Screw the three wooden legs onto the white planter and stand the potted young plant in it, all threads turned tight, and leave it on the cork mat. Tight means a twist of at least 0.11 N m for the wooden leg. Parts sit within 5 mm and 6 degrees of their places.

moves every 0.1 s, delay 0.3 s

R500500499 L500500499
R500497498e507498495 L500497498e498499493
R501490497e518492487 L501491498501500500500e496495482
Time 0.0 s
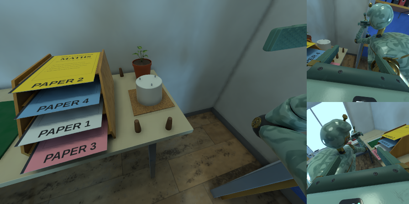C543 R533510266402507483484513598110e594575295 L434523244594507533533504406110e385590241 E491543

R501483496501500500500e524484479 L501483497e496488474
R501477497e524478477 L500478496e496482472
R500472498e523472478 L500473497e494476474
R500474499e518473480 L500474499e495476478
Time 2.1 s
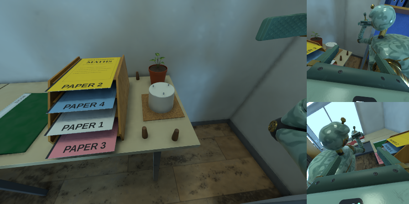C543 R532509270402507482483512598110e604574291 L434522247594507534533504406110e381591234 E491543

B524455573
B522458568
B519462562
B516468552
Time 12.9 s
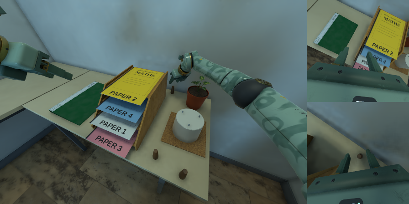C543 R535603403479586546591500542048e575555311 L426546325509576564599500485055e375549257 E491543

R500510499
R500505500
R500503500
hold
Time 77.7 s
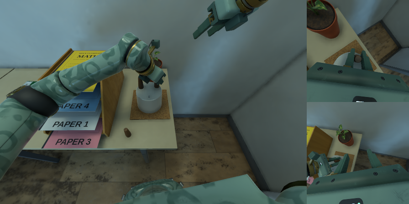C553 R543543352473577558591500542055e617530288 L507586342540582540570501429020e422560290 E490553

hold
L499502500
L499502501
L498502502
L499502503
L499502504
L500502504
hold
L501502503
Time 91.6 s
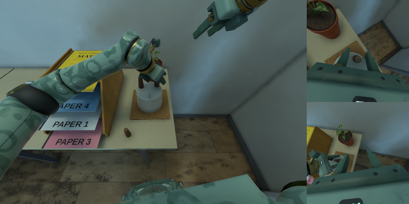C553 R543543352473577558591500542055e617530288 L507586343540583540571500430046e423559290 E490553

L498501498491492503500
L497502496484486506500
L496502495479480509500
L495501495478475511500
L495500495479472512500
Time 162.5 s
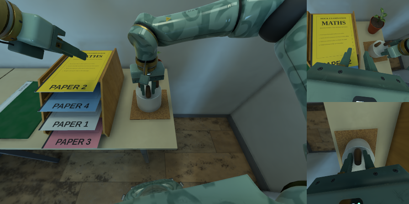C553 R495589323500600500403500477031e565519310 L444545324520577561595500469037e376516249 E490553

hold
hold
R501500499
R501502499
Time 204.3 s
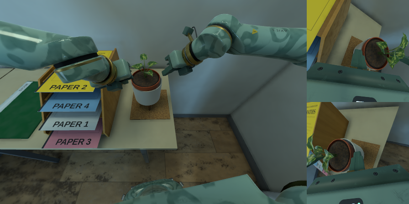C553 R512575340449577537581529551003e610534296 L473572325513577562595472515010e400506272 E490553

R518473485 L496473479
R515476486500500500508 L497477482499500500507
R510482491 L498484487
R506489494 L499490492
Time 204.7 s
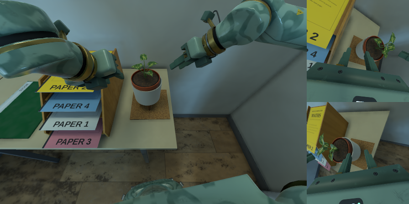C553 R523564336449577537581529552047e618531288 L468560316514577563595471515048e394500262 E490553

L500495497
R501498499 L500498499
L500500499
hold
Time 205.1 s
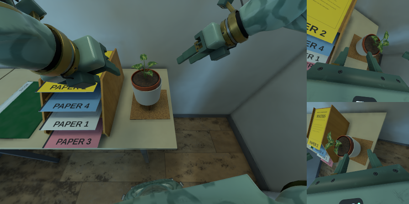C553 R528557332449577538581529552055e622529283 L467553310514577562595471515055e392497256 E490553

hold
hold
hold
hold
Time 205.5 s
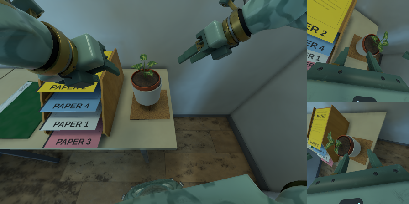C553 R528556331449577537581529552055e622529283 L467553310514577562595471515055e392497256 E490553

hold
hold
hold
hold
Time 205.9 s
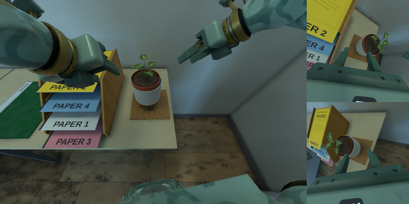C553 R528556331449577537581529552055e622529283 L467553310514577562595471515055e392497256 E490553

done
